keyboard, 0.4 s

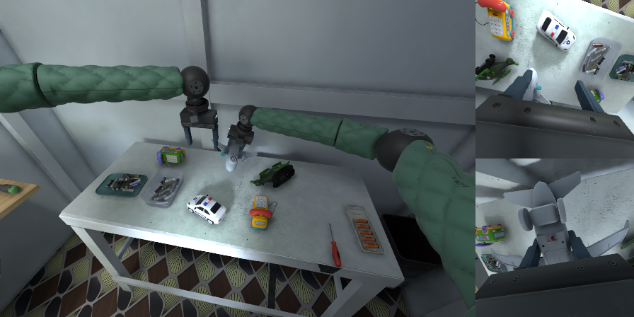R -15 560 756, -30 93 20, 94 32 -7, 52. L -124 393 563, 0 100 0, -99 0 17, 84. Base. Head 9 39. Camera 684, 0 64 77, 100 0 0

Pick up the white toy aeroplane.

R> d22 r94 s33 k3 l3 x10
